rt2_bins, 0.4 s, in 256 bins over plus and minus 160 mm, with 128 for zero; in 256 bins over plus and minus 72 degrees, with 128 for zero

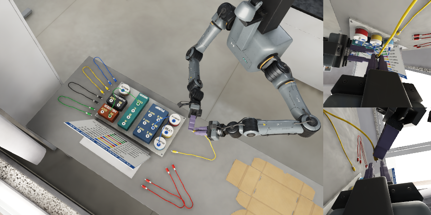R 588 268 905, 63 77 0, 0 0 100, 20. L 575 308 918, 63 -52 -58, 63 77 0, 11. Base. Camera 1024 611 2249, -23 -35 -91, -88 47 4

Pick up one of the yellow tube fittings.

0 136 138 128 128 128 128 201 128 128 128 128 128 128 255 128 128 128
